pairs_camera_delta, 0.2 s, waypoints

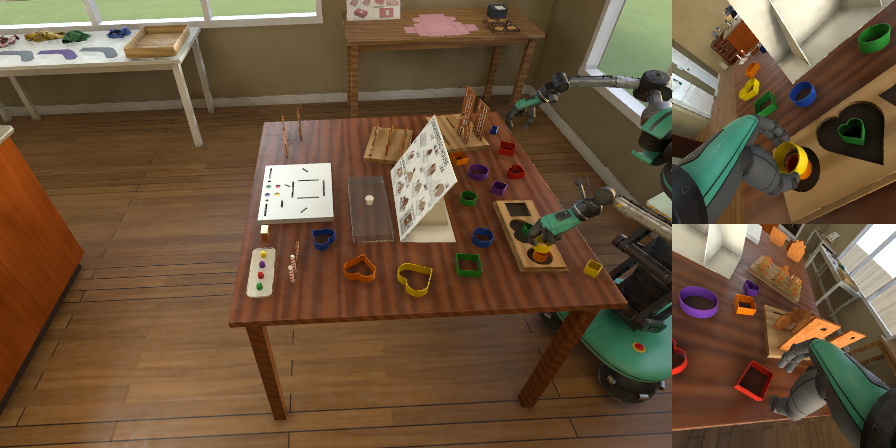R 781 -422 1758, 2 75 66, -93 -23 29, 44, tips 15 17 124, 24 76 125, 6 76 125, -10 40 66, -21 39 59. L 666 53 1319, 3 73 68, 100 0 -4, 46, tips 15 -16 125, 24 -76 125, 6 -77 125, -10 -43 56, -22 -42 51. Base. Camera 1033, -3 -73 -68

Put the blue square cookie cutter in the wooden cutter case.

R: position x=-29 y=-52 z=+102 rotation rx=+0.4 ry=+0.3 rz=+0.4 grip=+1 thumb thumb_x=+0 thumb_y=+0 thumb_z=+0 index index_x=+0 index_y=+0 index_z=+0 middle middle_x=+0 middle_y=-1 middle_z=+0 ring ring_x=+0 ring_y=+0 ring_z=+0 little little_x=+0 little_y=+0 little_z=+0 | L: position x=+0 y=+0 z=+1 rotation rx=+0.3 ry=-0.2 rz=-0.5 grip=-15 thumb thumb_x=+1 thumb_y=-12 thumb_z=-1 index index_x=-1 index_y=+6 index_z=+0 middle middle_x=+0 middle_y=+6 middle_z=-1 ring ring_x=+0 ring_y=+1 ring_z=+0 little little_x=+0 little_y=+0 little_z=+0 | base forward=+0 left=+0 turn_left=+0.0
